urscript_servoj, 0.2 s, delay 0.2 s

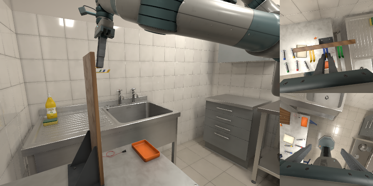R joints 142 10 -86 94 -37 97 -91, 359 54 697, 0 0 -100, 0 -100 0, 128. L joints 110 70 -86 74 -101 113 -95, 550 693 491, 1 17 -99, 100 -8 0, 13. Torso joints 885. Camera -20 871 469, 82 -55 -18, -56 -83 -2
servoj([2.4830, 0.1720, -1.5035, 1.6351, -0.6526, 1.6944, -1.5832]) # right
rq_move(0) # right
servoj([1.9275, 1.2298, -1.5063, 1.2858, -1.7548, 1.9750, -1.6661]) # left
rq_move(229) # left
set_torso([0.885])

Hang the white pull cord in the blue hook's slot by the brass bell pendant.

servoj([1.9026, 1.2443, -1.5097, 1.3014, -1.7551, 1.9473, -1.6609]) # left
rq_move(255) # left
